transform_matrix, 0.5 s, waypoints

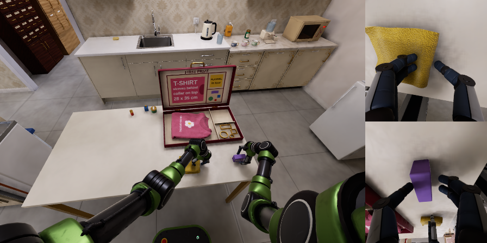R 524 -445 41, 0 26 -96, -100 1 0, 50, tips 0 -34 146, 12 33 147, -12 33 147. L 521 -158 24, 2 19 -98, -9 -98 -19, 34, tips 0 25 146, 12 -26 147, -12 -26 147. Base. Head -6 49. Camera 112 -10 937, 65 -6 -75, -10 -100 0
right matrix: -0.007 -1.000 0.002 0.524 -0.965 0.008 0.263 -0.445 -0.263 0.000 -0.965 0.041; gripper: 0.050; thumb: 0.000 -0.034 0.146; index: 0.012 0.033 0.147; middle: -0.012 0.033 0.147
left matrix: 0.995 -0.094 0.020 0.521 -0.096 -0.977 0.191 -0.158 0.001 -0.192 -0.981 0.024; gripper: 0.034; thumb: 0.000 0.025 0.146; index: 0.012 -0.026 0.147; middle: -0.012 -0.026 0.147
base: 0.000 0.000 0.000
head: -0.099 0.851

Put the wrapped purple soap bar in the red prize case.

right matrix: -0.007 -1.000 0.002 0.526 -0.965 0.008 0.263 -0.445 -0.263 0.000 -0.965 0.041; gripper: 0.032; thumb: 0.000 -0.024 0.146; index: 0.012 0.022 0.147; middle: -0.012 0.024 0.147
left matrix: 0.995 -0.094 0.018 0.521 -0.096 -0.977 0.188 -0.155 0.000 -0.189 -0.982 0.022; gripper: 0.017; thumb: 0.000 0.016 0.146; index: 0.012 -0.016 0.147; middle: -0.012 -0.017 0.147
